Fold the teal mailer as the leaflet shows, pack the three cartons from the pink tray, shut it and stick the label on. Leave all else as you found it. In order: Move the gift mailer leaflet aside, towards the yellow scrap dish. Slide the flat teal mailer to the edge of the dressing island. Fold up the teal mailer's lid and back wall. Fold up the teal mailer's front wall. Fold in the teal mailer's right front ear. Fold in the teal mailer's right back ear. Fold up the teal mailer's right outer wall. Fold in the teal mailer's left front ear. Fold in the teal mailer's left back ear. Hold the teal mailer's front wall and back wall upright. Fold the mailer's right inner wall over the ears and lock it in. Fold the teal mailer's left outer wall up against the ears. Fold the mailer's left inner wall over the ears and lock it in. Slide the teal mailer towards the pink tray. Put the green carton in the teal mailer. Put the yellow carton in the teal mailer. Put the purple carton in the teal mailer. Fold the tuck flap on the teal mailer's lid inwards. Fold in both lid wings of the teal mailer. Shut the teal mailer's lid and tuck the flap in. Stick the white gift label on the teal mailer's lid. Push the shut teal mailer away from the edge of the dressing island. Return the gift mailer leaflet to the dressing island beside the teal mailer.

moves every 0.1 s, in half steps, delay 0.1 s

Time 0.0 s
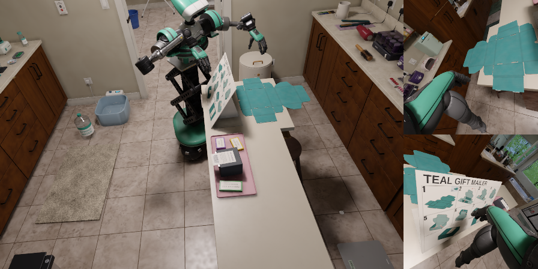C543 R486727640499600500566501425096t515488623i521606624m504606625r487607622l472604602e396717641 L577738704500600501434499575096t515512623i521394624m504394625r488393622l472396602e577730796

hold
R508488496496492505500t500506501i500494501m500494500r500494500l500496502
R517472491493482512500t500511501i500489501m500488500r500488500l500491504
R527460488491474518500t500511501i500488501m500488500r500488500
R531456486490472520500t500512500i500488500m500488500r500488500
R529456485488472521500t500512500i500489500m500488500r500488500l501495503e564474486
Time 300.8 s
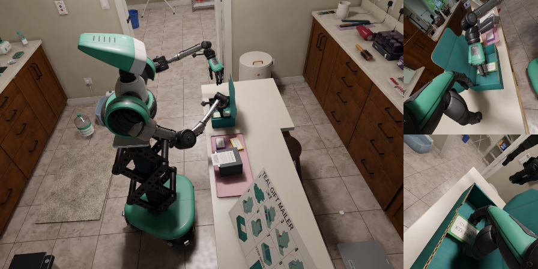C543 R511779584512599501494500600051t514514624i523580625m506580625r490543556l478542551e462739492 L504745627499600500448500586063t515492624i524414625m506414625r490460566l479461560e417725656

Rt500508499i500496499m500496499
Rt500499500i500499500m500499500
Ri500501500m500501500
Rt500499500i500502500m500502500
Rt500499500i500503500m500503500
Rt500498500i500503500m500503500
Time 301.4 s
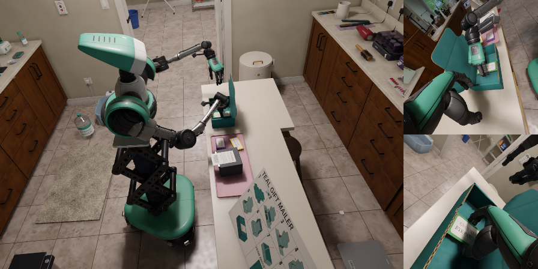C543 R511778584512599501494500600056t514511624i524582625m506582625r490543556l478542551e462739492 L504745627499600500448500586063t515492624i524414625m506414625r490460566l479461560e417725656

Rt500494500i500506500m500506500r500498503l500499503
Rt501495500i500504500m500504500r501497504
Ri500503500r500498506l501498506
Rl501500503
R497484500r500500502l500501503
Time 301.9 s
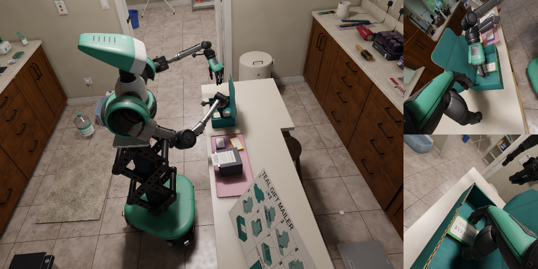C543 R511778584512599501494500600066t515506624i524587625m506587625r490540562l478540556e462739492 L504745627499600500448500586063t515492624i524414625m506414625r490460566l479461560e417725656

R496456499r500500502l500500502
R496432499r500500502l500500502
R494426498r500500502
R493426499r500500502l501499501
R493426499r500500502
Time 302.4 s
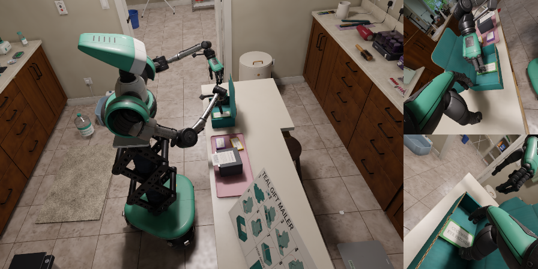C543 R509763584512599501494500600066t515506624i524587625m506587625r490540565l478540559e465735492 L504745627499600500448500586063t515492624i524414625m506414625r490460566l479461560e417725656

R496440476500504500500
R498468435500516500500l500500501
R500490399499526502500
R500496389499528502500
R502496387500528500500
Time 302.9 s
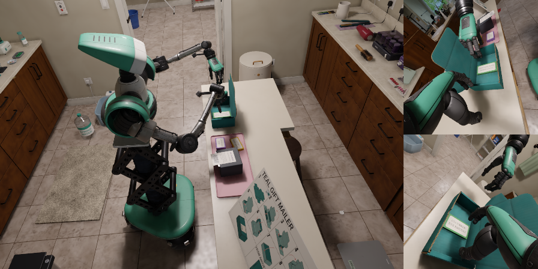C543 R509755564512599499511500599066t515506624i524587625m506587625r490540566l478539560e464738477 L504745627499600500448500586063t515492624i524414625m506414625r490460566l479461560e417725656

R500498389500528500500
R501498394499530502500
R501500404499532502500
R503504421499534502500
R504508440499536502500
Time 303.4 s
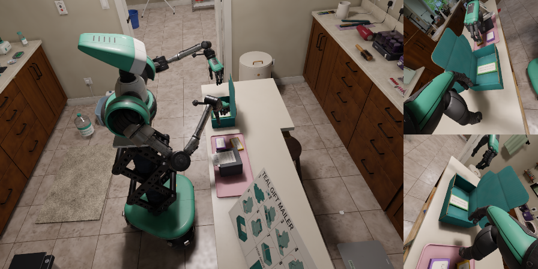C543 R509755542512599496535499594066t515506624i524587625m506587625r490540566l478539560e455742457 L504745627499600500448500586063t515492624i524414625m506414625r490460566l479461560e417725656

R505508458499538502500
R504510472499538502500
R505510481500538500500
R505512484500538500500
R507510485500538500500
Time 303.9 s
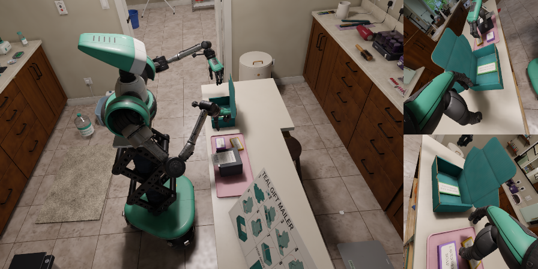C543 R510757534509599493565499576066t515506624i524587625m506587625r490540566l478539560e451744453 L504745627499600500448500586063t515492624i524414625m506414625r490460566l479461560e417725656

R509512489499538502500
R510510490497538500500
R514510488498538499500
R523508487500536500500
R531508489500536500500
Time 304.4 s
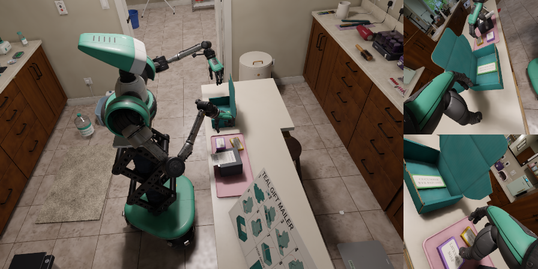C543 R514760530505599490588500547066t515506624i524587625m506587625r490540566l478539560e450746456 L504745627499600500448500586063t515492624i524414625m506414625r490460566l479461560e417725656

R551510489500538500500
R570516491500536500500
R565522472498528499500
R539524439498514499500
R513520431
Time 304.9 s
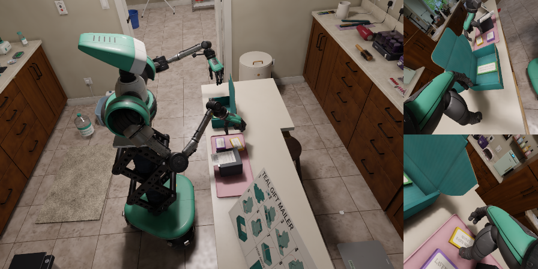C543 R527765524502599488597501526066t515506624i524587625m506587625r490540566l478539560e452746460 L504745628499600500448500586063t515492624i524414625m506414625r490460566l479461560e417725656

R502508458e486496466
hold
R500498500
hold
R499510504t500504500i500498500m500499500
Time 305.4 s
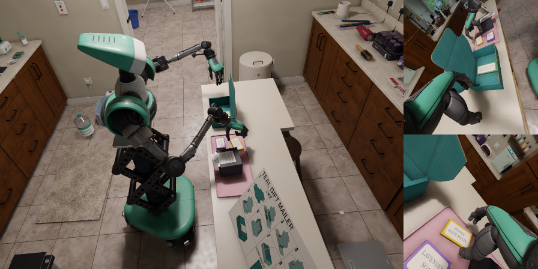C543 R527766518503599488597500526066t515506624i524587625m506587625r490540566l478539560e450745456 L504745627499600500448500586063t515492624i524414625m506414625r490460566l479461560e417725656

R495526509t500508500i500496500m500496500r500500498l501500498
R494540511t500503500i500498500m500498500r500500499l501500500
R497544508500498500500t500498500i500501500m501500500r500500501
R499542504i500501500r500500501
R499534502i500501500m500501500
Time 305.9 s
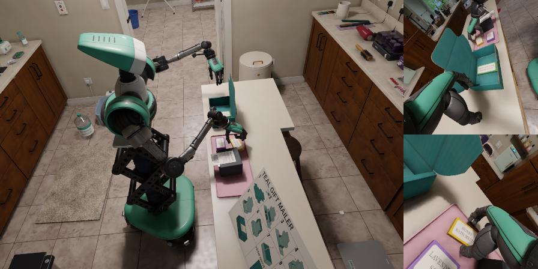C543 R527776520503599488596501527063t515508624i524586625m507585625r490540566l479539560e448748456 L504745627499600500448500586063t515492624i524414625m506414625r490460566l479461560e417725656

R498524499t500499500
R498512499
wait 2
Rt500503500i500497500m500497500
Rt500509500i500491500m500492500
Rt500512500i500488500m500488500
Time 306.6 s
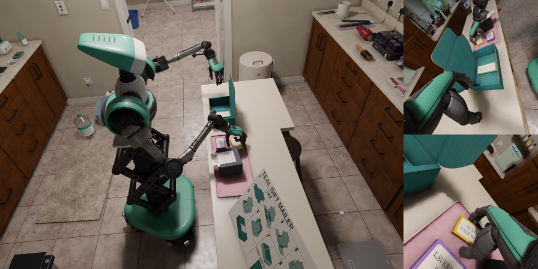C543 R526778520503599488596500527060t515509624i524584625m506584625r490540566l479539560e447749456 L504745627499600500448500586063t515492624i524414625m506414625r490460566l479461560e417725656

Rt500511500i500488500m500488500
Rt500502500i500492500
Rt501505499i500499499m500499499r500500499l500500499
Rt501513498i499498499m500498498r500500497l500500497
Rt502519497i499497499m500497498
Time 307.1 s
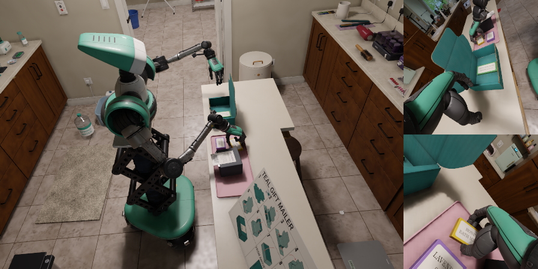C543 R526778520503599488596500527047t515515624i524576625m506577625r490540565l479539559e447749456 L504745627499600500448500586063t515492624i524414625m506414625r490460566l479461560e417725656

R500496500t501516497i499494499m500494498r500500497
R500482500t501516498i499491499m500491498r500500497l501500498
R500464500i499490499l501501498
R500452500r500500497l501501498
R499448507r500500497l500500498
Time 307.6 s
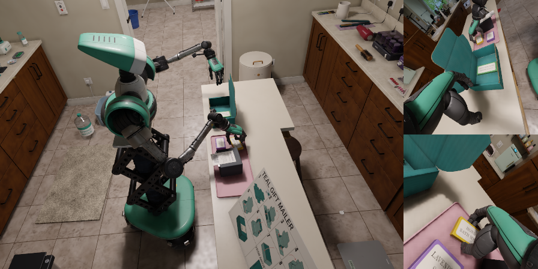C543 R526772520503599488596500527045t515516624i523576625m506576625r490540561l479540555e449747456 L504745627499600500448500586063t515492624i524414625m506414625r490460566l479461560e417725656

R498454539
R490464568500498500500i500492499r500501497l500500498
R466466560500488500500
R441464530500476500500
R434472510500468500500t500517497r500501499l500501499
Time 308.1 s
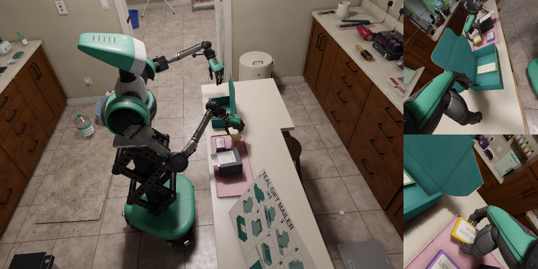C543 R522763531504599489595500532045t515516624i524576625m507576625r490541557l479540553e452746462 L504745628499600500448500586063t515492624i524414625m506414625r490460566l479461560e417725656

R444484507500464500500e489498466
R461492508500462500500
R476490512500462500500t501517497r499501499l500501499
R485488513500462500500
R489488511500462500500
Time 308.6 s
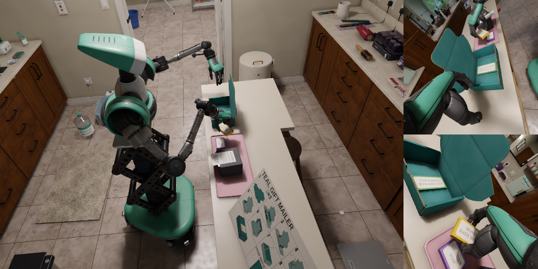C543 R511759533508599490579500561045t515516624i524576625m507576625r490542556l478542551e451745456 L504745627499600500448500586063t515492624i524414625m506414625r490460566l479461560e417725656

R491488511502462501500
R493488512502464501500
R495488516500464500500
R497488520500462500500
R495490526500462500500
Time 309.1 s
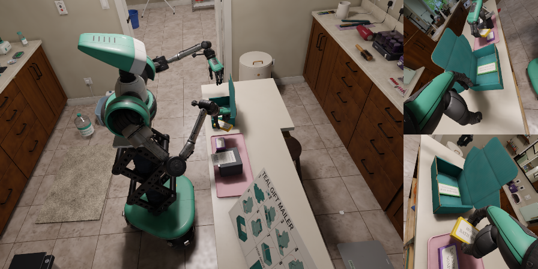C543 R509756537510599493555500584045t515516624i524576625m507576625r490542556l478542551e453742455 L504745627499600500448500586063t515492624i524414625m506414625r490460566l479461560e417725656

R494490534500464500500
R495492549500464500500
R494494566500464500500
R494498586502466501500
R493500601502468501500
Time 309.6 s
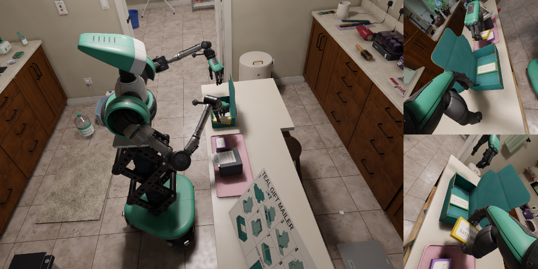C543 R508755553511599497522500598045t515516624i524576625m507576625r490542556l478542551e460740465 L504745627499600500448499586063t515492624i524414625m506414625r490460566l479461560e417725656

R494500609500470500500
R492502611501472498500t502517497r500501500
R492502608501472498500
R493502601501474498500
R495500565501482498500
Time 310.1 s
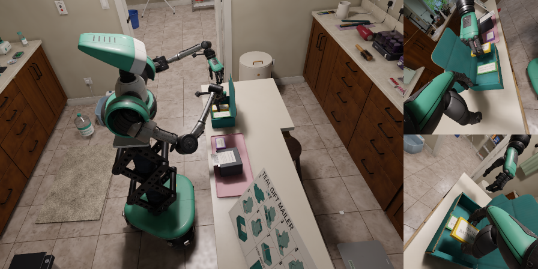C543 R507755578511599500498500600045t515516624i524576626m507576625r490543556l478542551e466734488 L504745627499600500448499586063t515492624i524414625m506414625r490460566l479461560e417725656

hold
R500500500
hold
R501504498
R510530503
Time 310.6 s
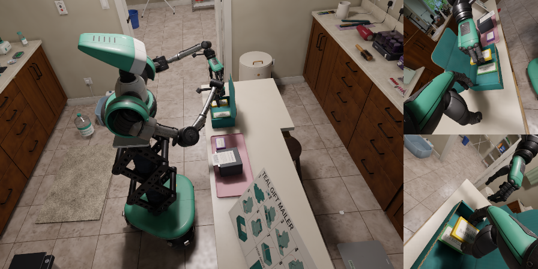C543 R506756583512599501493500600045t515516624i524576626m507576625r490543556l478542551e466733490 L504745627499600500448499586063t515492624i524414625m506414625r490460566l479461560e417725656

R518558504
R513576503
R504576501
R500558500
R498534499
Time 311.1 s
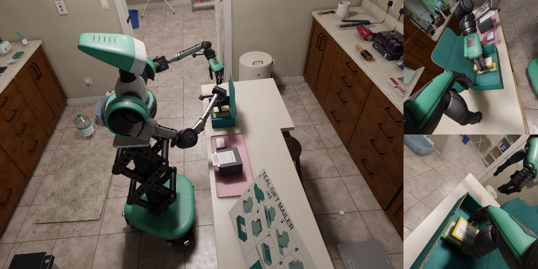C543 R509772584512599501493500600045t515516624i524576626m507576625r490543556l478542551e463738491 L504745627499600500448500586063t515492624i524414625m506414625r490460566l479461560e417725656

R500518500
R500512500
hold
hold
hold
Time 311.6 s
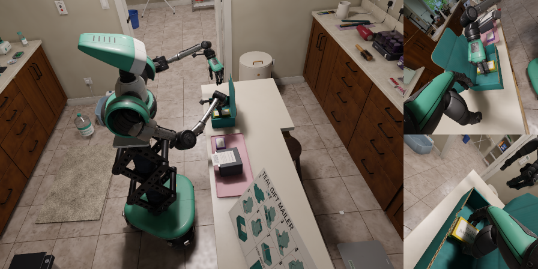C543 R509775584512599501493500600045t515516624i524576626m507576625r490543556l478542551e462739491 L504745627499600500448500586063t515492624i524414625m506414625r490460566l479461560e417725656

hold
Rt501513498i499494499m499494499
Rt500504500i500498500m500498500
Rt500499500i500501500m500501500
Rt500499500i500501500
Rt500499500i500502500m500502500
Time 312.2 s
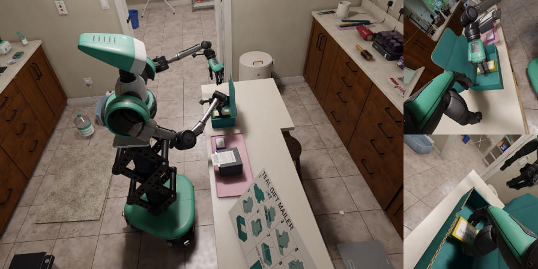C543 R509775584512599501493500600049t515514625i524578626m506578625r490543556l478542551e462739491 L504745627499600500448500586063t515492624i524414625m506414625r490460566l479461560e417725656

Rt500498500i500502500m500502500
Rt500495500i500506500m500506500r500499501l500499501
Rt500495500i500506500r500498504l500500503
Rr500499504l500499504
Rt500499500r500499507l501498506
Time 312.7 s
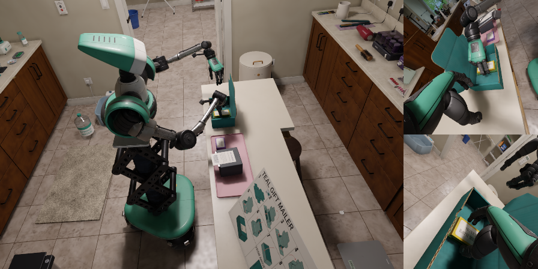C543 R509775584512599501493500600060t515509625i524584626m506584625r490541559l478542554e462739491 L504745627499600500448500586063t515492624i524414625m506414625r490460566l479461560e417725656

R498496499
R496476499r500499505l500499502
R496452499r500500502l500500502
R496438499r500500502
R493434499r500500501
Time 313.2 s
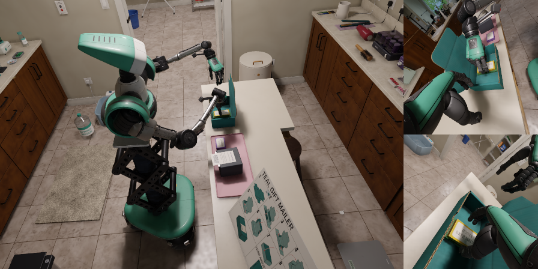C543 R508766584512599501493500600060t515509625i524584626m506584625r490540566l478540559e464737490 L504745627499600500448500586063t515492624i524414625m506414625r490460566l479461560e417725656

R493436499
R493440492499502502500
R499460456499514502500l501499500
R502482416500526500500
R506496391500534500500
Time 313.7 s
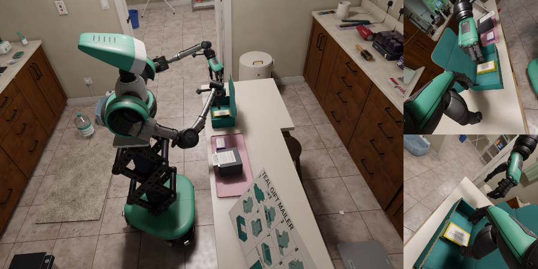C543 R507755573512599500505500600060t515509625i524584626m506584625r490540566l479539559e465736483 L504745628499600500448500586063t515492624i524414625m506414625r490460566l479461560e417725656

R506498388500536500500
R506496391499536502500
R504498397499534502500
R502500413499536502500
R500502429499536502500
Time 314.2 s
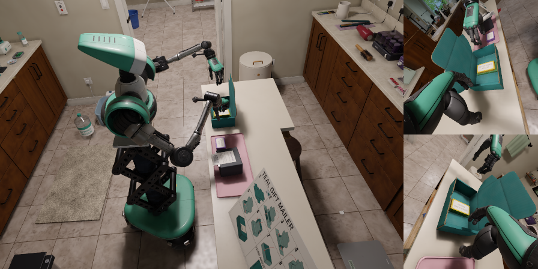C543 R508754547511599496537499593060t515509625i524584626m506584625r490540566l479539559e458741462 L504745627499600500448500586063t515492624i524414625m506414625r490460566l479461560e417725656

R501504447499538502500
R499506462500538500500
R498506473500538500500
R496506479499536502500
R496506482499536502500
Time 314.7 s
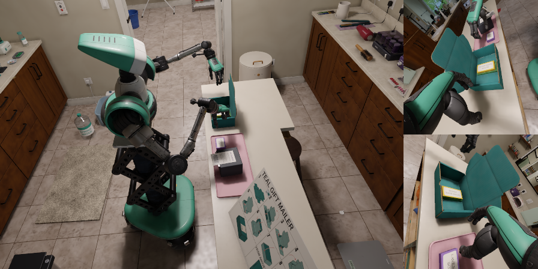C543 R508756539509599493563500578060t515509625i524584626m506584625r490540566l479539559e453744456 L504745627499600500448500586063t515492624i524414625m506414625r490460566l479461560e417725656

R495508484499538502500
R495508486498538499500
R496508489498536499500
R495508491500536500500
R495508491499536502500
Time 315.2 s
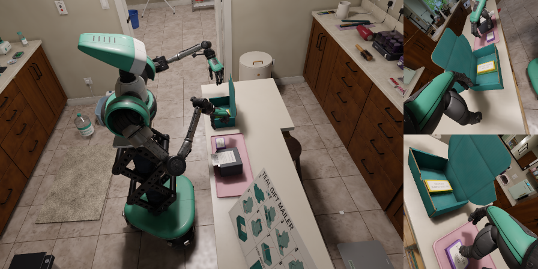C543 R506758535506599490585500553060t515509625i524584626m506584625r490540566l479539559e450746458 L504745627499600500448500586063t515492624i524414625m506414625r490460566l479461560e417725656

R496506489499536502500
R497506488498538499500
R494510488500538500500
R494512488500536500500
R494518488499536502500
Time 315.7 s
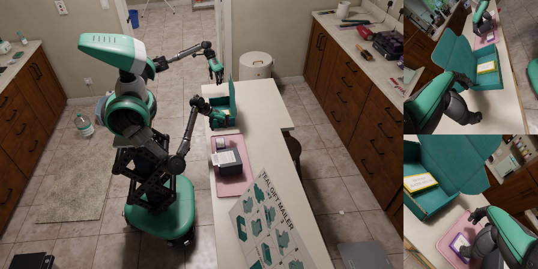C543 R505760532502599489597500522060t515509625i524584626m506584625r490540566l479539559e449749462 L504745627499600500448500586063t515492624i524414625m506414625r490460566l479461560e417725656

R496522482499534502500
R500524454498522499500e482504474
R504524430498510499500e473498441
R503514444
R501504476
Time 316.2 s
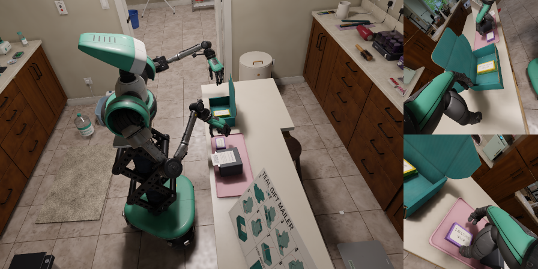C543 R505766521501599488600500505060t515509625i524584626m506584625r490540566l479539559e444750455 L504745627499600500448499586063t515492624i524414625m506414625r490460566l479461560e417725656

R500500497
hold
hold
hold
R499520502t500497500i500503500m500504500
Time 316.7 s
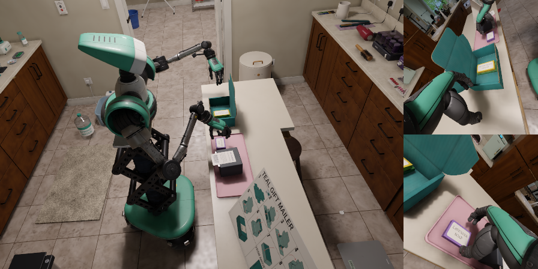C543 R505766521501599488600500506060t515509625i524584626m506584625r490540566l479539559e444750455 L504745627499600500448500586063t515492624i524414625m506414625r490460566l479461560e417725656

R498542503
R498550503t500497500
R499544502
R500536500
R501526498
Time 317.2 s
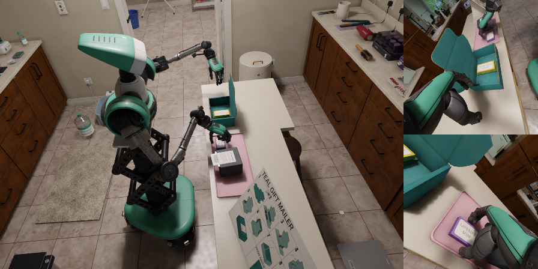C543 R505777521501599488600500506067t515506625i524587626m507588625r490540566l479539559e440752454 L504745627499600500448500586063t515492624i524414625m506414625r490460566l479461560e417725656

R500514500
hold
R498510499
hold
Rt501503500i500498500m500497500
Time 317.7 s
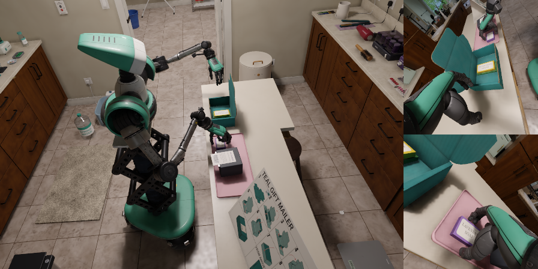C543 R505777522500599488600501506067t514506624i524587626m507588625r490540566l479539559e440752454 L504745627499600500448500586063t515492624i524414625m506414625r490460566l479461560e417725656

Rt501509500i500492500m500492500
Rt501512500i500489500m500488500
Rt501513500i500489500m500488500
Ri500502500m500488500
Rt501512500m500494500
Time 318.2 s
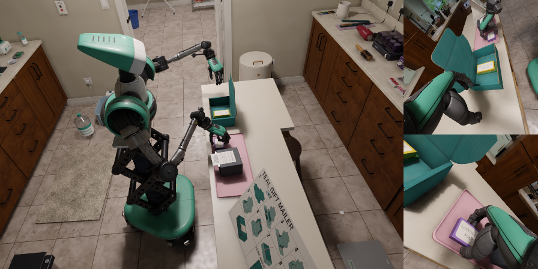C543 R505778522500599488600501506049t514512624i524576626m507575626r490540566l479539559e440753454 L503745627499600500448500586063t515492624i524414625m506414625r490460566l479461560e417725656

Rt501501500i499496499m500498499
Rt501508499i499490499m500496498r500500498l500501499
Rt501515498i499487498m499493497r500500497l501500497
Rt501517498
R500498500t501518498i499492499m499492498r500500497l501500497
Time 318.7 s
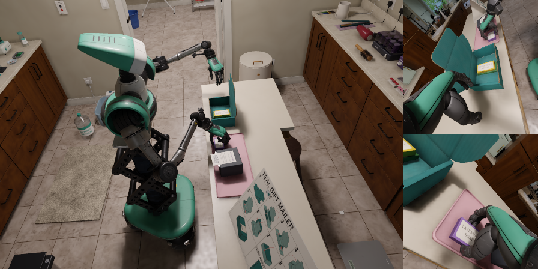C543 R505778521500599488600500506047t514511624i524573625m506573625r490540563l479539557e440753454 L504745627499600500448500586063t515492624i524414625m506414625r490460566l479461560e417725656

R500482500r500500497
R500464500l500500498
R500452500m500492498r500500497l500500498
R501448506
R499454537t500517498r500501497l500501498
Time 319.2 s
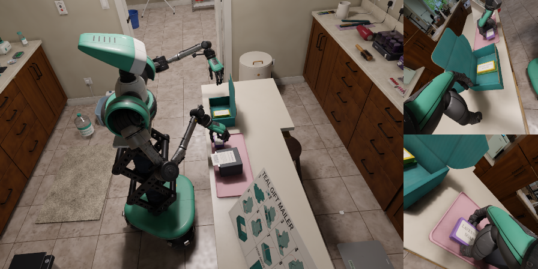C543 R505770522501599488600500505047t515512624i523574625m506574625r490540560l479539554e442751455 L504745627499600500448500586063t515492624i524414625m506414625r490460566l479461560e417725656

R494464569500498500500e540494559
R498464562500486500500
R501460534500474500500r500501498l500501499
R503468512500466500500
R504478508500462500500
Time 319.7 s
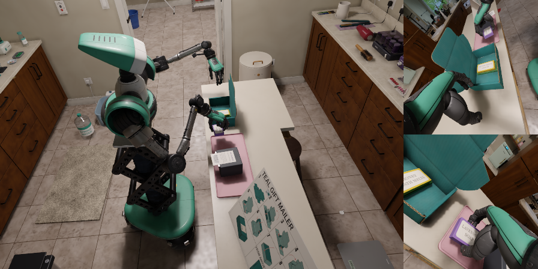C543 R505761533502599488598500521047t514512624i523574625m506574625r490541557l478541552e450749463 L504745628499600500448500586063t515492624i524414625m506414625r490460566l479461560e417725656

R504486508500462500500r499501499l500501499
R504488511500462500500
R506490512500462500500
R505490514503462500500
R504492511503464500500
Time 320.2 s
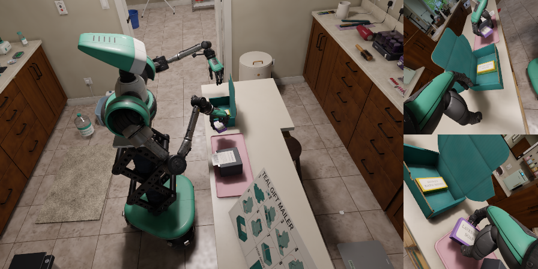C543 R506758536506599489585500553047t514512624i523574625m506574625r490542556l478542551e451746459 L504745627499600500448500586063t515492624i524414625m506414625r490460566l479461560e417725656

R503492510500464500500
R504490511500462500500
R505490514500462500500
R503492515500462500500
R504492518500462500500
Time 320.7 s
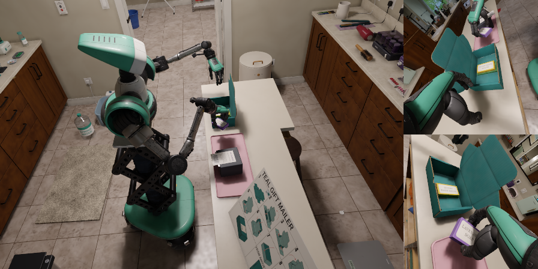C543 R507756540509599492560501580047t514512624i523574625m506574625r490542556l478542551e453743457 L504745627499600500448500586063t515492624i524414625m506414625r490460566l479461560e417725656

R504492524503464500500
R504494531503464500500
R501496544500462500500
R500496558500462500500
R500498578500464500500
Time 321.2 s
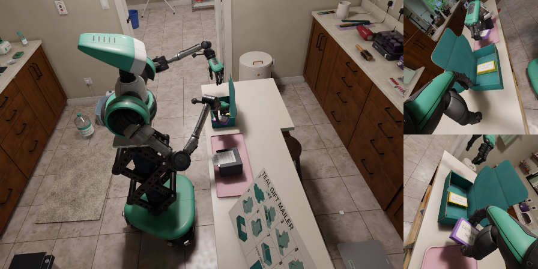C543 R508755549511599496533500594047t514512624i523574625m506574625r490542556l478542551e458740462 L504745627499600500448499586063t515492624i524414625m506414625r490460566l479461560e417725656

R499500596500466500500
R498502607500464500500
R498502610501464498500
R498502610501466498500
R497502602503468500500
